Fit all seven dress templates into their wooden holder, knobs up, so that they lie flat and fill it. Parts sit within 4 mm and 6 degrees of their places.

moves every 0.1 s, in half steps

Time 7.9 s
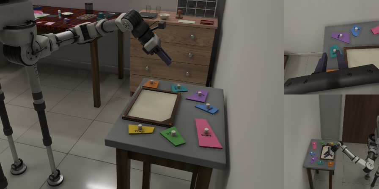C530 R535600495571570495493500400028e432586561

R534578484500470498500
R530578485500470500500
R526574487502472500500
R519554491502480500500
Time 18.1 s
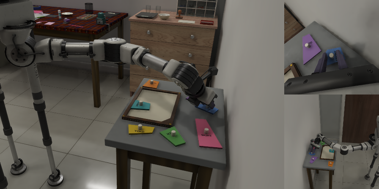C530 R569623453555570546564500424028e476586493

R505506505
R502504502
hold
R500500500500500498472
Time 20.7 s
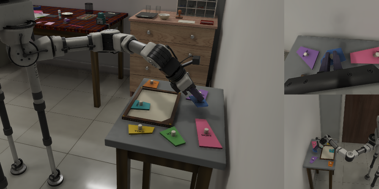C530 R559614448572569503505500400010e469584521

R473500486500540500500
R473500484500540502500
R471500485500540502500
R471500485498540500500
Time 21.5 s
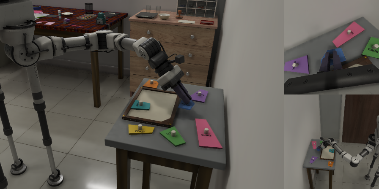C530 R546615442562570463449500414010e459588537

R469500487500540500500
R471500485500540500500
R471500487500540500500
R469502485500540502500
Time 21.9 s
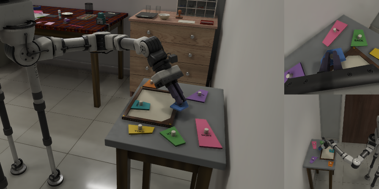C530 R540615439549570447426501432010e456591540

R467500487500540502500
R469500487500540500500
R469500487500540500500
R469500487500540500500
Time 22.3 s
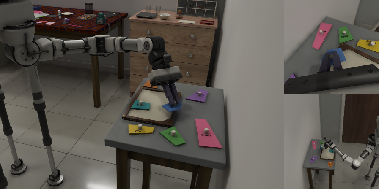C530 R533615436531570436410500456010e456595540

R467500487500540500500
R467500487500540500500
R469500487500542500500
R469500487500542500500
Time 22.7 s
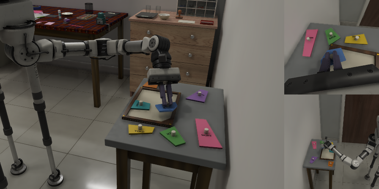C530 R527615434511570430401500485010e458599537

R470502489500540500500
R472502489500540500500
R476506492500538500500
R483516493500534500500
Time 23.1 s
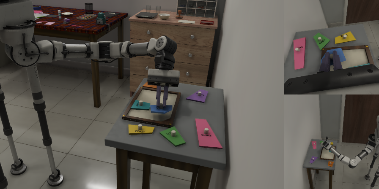C530 R522615432493570429400500510010e461600532

R489524496500528500500
R494524499500518502500
R498518500
R500510500
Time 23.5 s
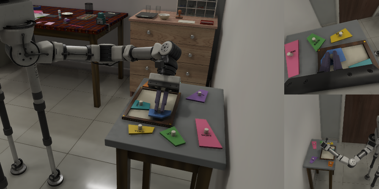C530 R520620431483570431403500524010e463602529

hold
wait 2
R500502498
R498504498
R498508498
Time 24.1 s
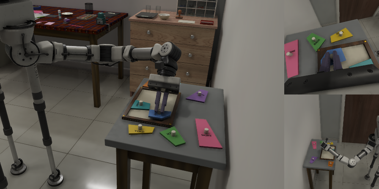C530 R520621431483570431403500523010e463603529

R500508500
R500508498
R500508498
R502506498
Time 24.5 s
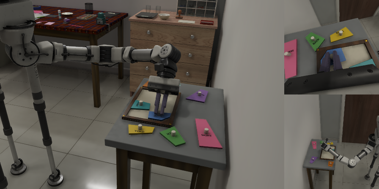C530 R520623431483570431403500523010e462604529

R503502495
R503502495500498498500
R501502496
R502502498
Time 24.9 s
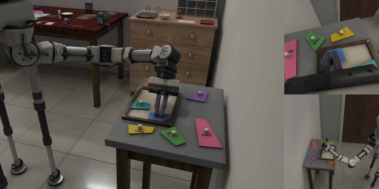C530 R520623430484570431403500523010e462604529

R502502500
R502502500
hold
hold
R502502500500500500518
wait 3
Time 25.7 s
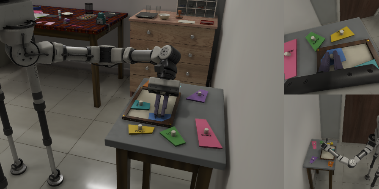C530 R520624430484570431403500523020e462604529

hold
hold
hold
hold
R500488500
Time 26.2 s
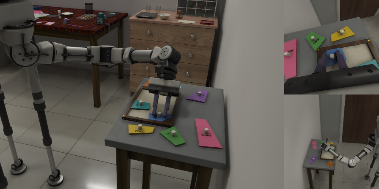C530 R520624430484570431403500523028e462604528

R500476500
R500468498500498500500
R501468496500492500500
R508478486498482500500
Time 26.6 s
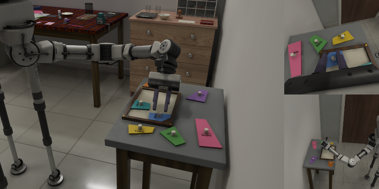C530 R521617429487570430402500519028e463601529

R512490476498474500500
R518498462500468500500
R522500452500466500500
R525502447500466500500
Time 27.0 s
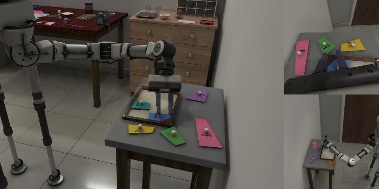C530 R524617421503570428400500496028e463599529

R526504449500466500500
R521504456500466498500
R517508467498468498500
R511508480498476500500
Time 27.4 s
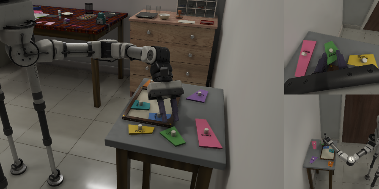C530 R528618413518569430403501475028e465596526

R507506491500486500500
R502504498
hold
hold
hold
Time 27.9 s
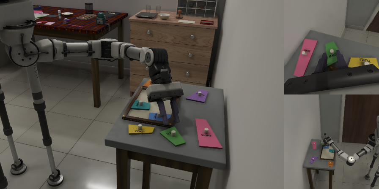C530 R529618412523569431405501469028e465595526

R503508493
R506514485500498500500
R507522479
R506522477
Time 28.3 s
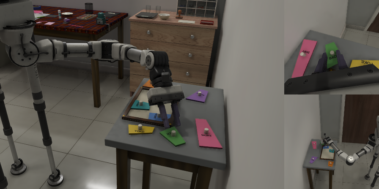C530 R530621409523569432405501468028e466596524

R507520481
R506514487
R503508493
R499504496
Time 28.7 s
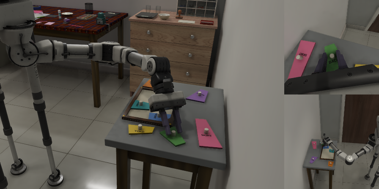C530 R531624406523569432405501468028e468598521

R500500498
hold
R500500500500500500472
hold
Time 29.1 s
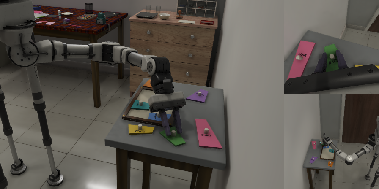C530 R531624406523569432405501468028e468598521

hold
hold
hold
hold
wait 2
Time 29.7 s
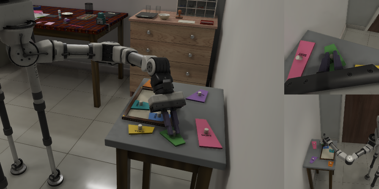C530 R531625406523569432405501468013e468598521

R500482500
R500464502
R499450504500494500500
R498450511502486500500
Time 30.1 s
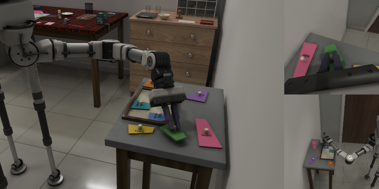C530 R531618406524569432406500467013e468594521

R496466525502476500500
R493486540502468500500
R489498555502462500500
R487500565502462502500
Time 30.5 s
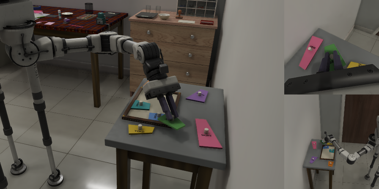C530 R529614414538570440415501447013e464587529

R484500574502462502500
R484500576504462501500
R483500576504462501500
R484500574502462502500
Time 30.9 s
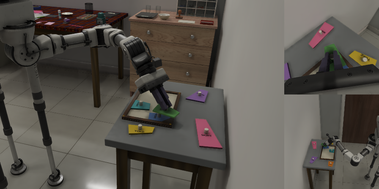C530 R526614430553571454433502426013e457583539

R485502567502462502500
R488506559502462502500
R491516542503466504500
R495524527502472502500
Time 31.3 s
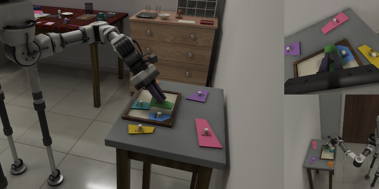C530 R523615442562573470454502411013e453581544

R498526513502484502500
R499520504
R500510500500498500500
hold
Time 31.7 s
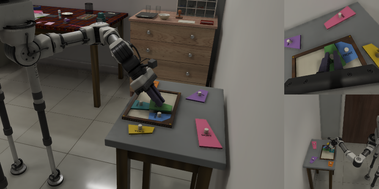C530 R523619444564573476461503408013e454582543

hold
hold
R500502500
R500504500
R500508500
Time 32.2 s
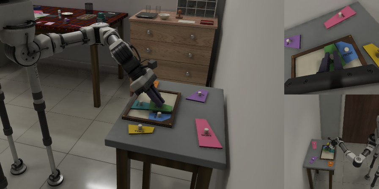C530 R523620444564573476462503408013e454582543

R500510500
R500508500
R502506500
R504504497
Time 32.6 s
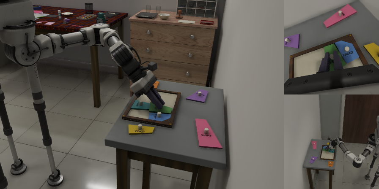C530 R523622444564573476461503408013e454583543

R503502495
R503500495
R504502497498500498500
R502502500495500497500
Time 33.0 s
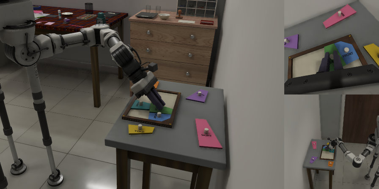C530 R524622443564573475461502408013e454584543

R502504500493500493500
R500506500495500493500
R502506500495500495500
hold
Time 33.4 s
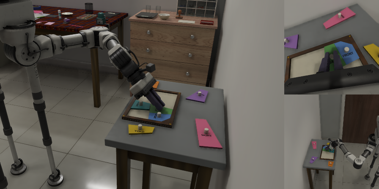C530 R524623443567569472461500408013e453587545

hold
R502504500500500500516
hold
hold
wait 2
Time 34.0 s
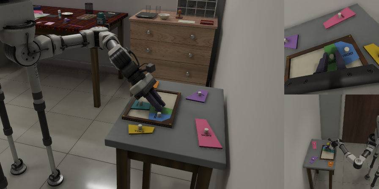C530 R524624443567569472461500408029e453587545

hold
hold
hold
R500488502
R498476500
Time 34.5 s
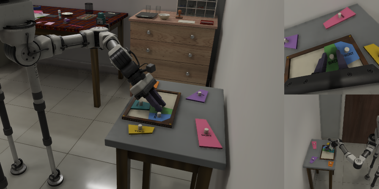C530 R524623443567569472461500408029e453587545

R495468497
R492468487500496500500
R479478471500490500500
R462490456500484500500
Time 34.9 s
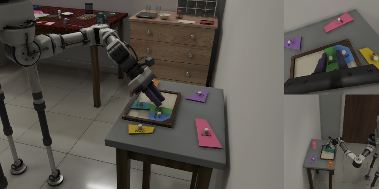C530 R522617440567569474464500407029e455583542

R449498442500474500500
R444500434500466502500
R443502429500464502500
R444502430500464502500
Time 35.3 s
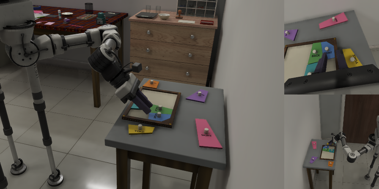C530 R510617427571570489485499401029e467580524

R447506436502468500500e547474384
R452508445502476500500e530456402
R467508461500486500500e514454437
R482508479e504472463
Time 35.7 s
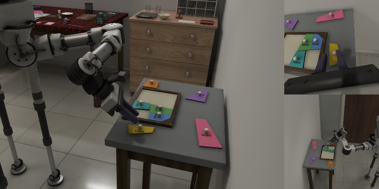C530 R500618415572570502503500400029e473573504

R493504493500498502500e500484488
R498502498e500494498
Re500502500
hold
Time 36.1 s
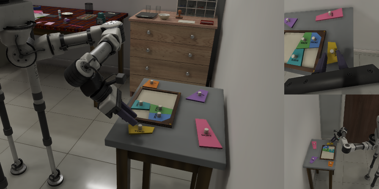C530 R499618415571570503504500400029e474571502

R502502500
R508508501
R514514500
R520520501
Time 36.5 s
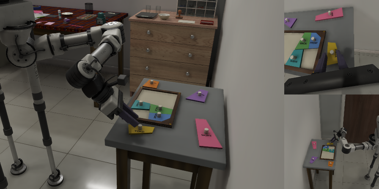C530 R501620415571570503504500400029e474572502

R522524500
R518520501
R512514500
R508508501
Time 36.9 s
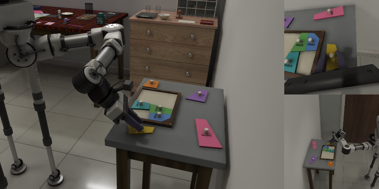C530 R505624415571570503504500400029e474574503

R504504501
hold
R500500500500500500471
hold
hold
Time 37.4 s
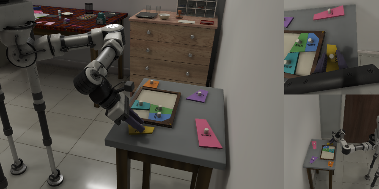C530 R505625415571570503504500400029e474575503

hold
hold
hold
hold
hold
